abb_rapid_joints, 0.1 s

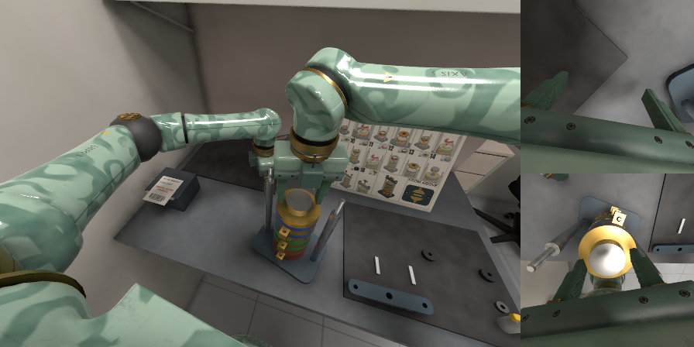R joints 110 4 -94 97 -109 104 39, 382 51 230, 1 -1 -100, 34 -94 1, 64. L joints 82 32 -88 79 109 -100 23, 542 193 63, 0 2 -100, -83 -55 -1, 110. Torso joints 361. Base. Camera 133 32 539, 64 27 -72, 39 -92 0
T_ROB_R: MoveAbsJ [109.8,4.4,-93.9,97.3,-109.4,103.9,39.4], vmax, fine, tool0;
T_ROB_R: g_MoveTo 64.1;
T_ROB_L: MoveAbsJ [81.8,31.8,-87.8,79.5,109.2,-100.4,22.7], vmax, fine, tool0;
T_ROB_L: g_MoveTo 109.9;
Set_torso [360.7];
Set_base [0.0,0.0,0.0];

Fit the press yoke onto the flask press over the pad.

T_ROB_R: MoveAbsJ [115.2,4.2,-91.4,94.5,-105.7,108.1,35.2], vmax, fine, tool0;
Set_base [0.0,-0.2,0.0];
